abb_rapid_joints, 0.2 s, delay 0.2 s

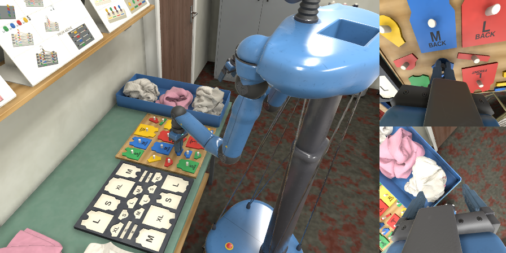R joints 12 10 125 0 -110 0, 517 -308 227, 41 -9 -91, -21 -98 0, 94. L joints -5 2 101 0 -103 8, 447 185 33, 0 0 -100, 5 -100 0, 11. Torso joints 717. Base. Camera -355 1058 1105, 51 -60 -62, -75 -66 2
T_ROB_R: MoveAbsJ [12.0,10.4,124.7,0.1,-110.1,0.0], vmax, fine, tool0;
T_ROB_R: g_MoveTo 94.0;
T_ROB_L: MoveAbsJ [-4.9,2.1,101.0,-0.2,-103.1,7.6], vmax, fine, tool0;
T_ROB_L: g_MoveTo 10.9;
Set_torso [716.9];
Set_base [0.0,0.0,0.0];

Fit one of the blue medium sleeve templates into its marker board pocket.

T_ROB_L: MoveAbsJ [-4.9,2.3,103.5,-0.2,-105.8,7.6], vmax, fine, tool0;
T_ROB_L: g_MoveTo 0.0;
